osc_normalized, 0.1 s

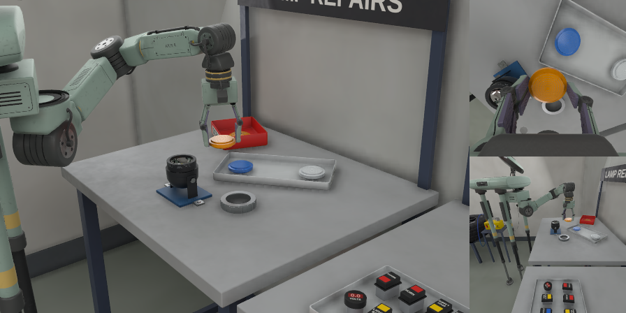R 645 -1 132, 1 0 -100, 98 -20 1, 67. Base. Camera 274 -1301 615, 28 89 -37, 95 -31 -3

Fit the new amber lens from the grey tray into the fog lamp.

[-0.135, -0.025, 0.020, 0.000, -0.001, 0.013, -0.07, 0.000, 0.000, 0.000]
